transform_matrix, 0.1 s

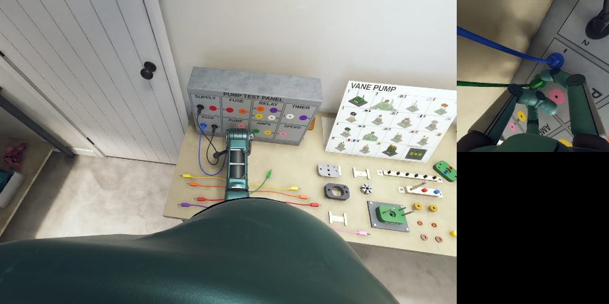R 597 136 909, 78 14 -61, 60 11 79, 34, tips 0 29 105, 20 12 150, -21 12 151. Base. Head 18 61. Camera 93 21 1688, 47 15 -87, 32 -95 0
matrix: -0.179 0.604 0.776 0.597 0.984 0.110 0.141 0.136 0.000 0.789 -0.614 0.909; gripper: 0.034; thumb: 0.000 0.029 0.105; index: 0.020 0.012 0.150; middle: -0.021 0.012 0.151
base: 0.000 0.000 0.000
head: 0.321 1.057

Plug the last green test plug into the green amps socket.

matrix: -0.179 0.604 0.777 0.597 0.984 0.110 0.141 0.136 0.000 0.789 -0.614 0.909; thumb: 0.000 0.030 0.106; index: 0.021 0.012 0.153; middle: -0.020 0.011 0.153
head: 0.319 1.056
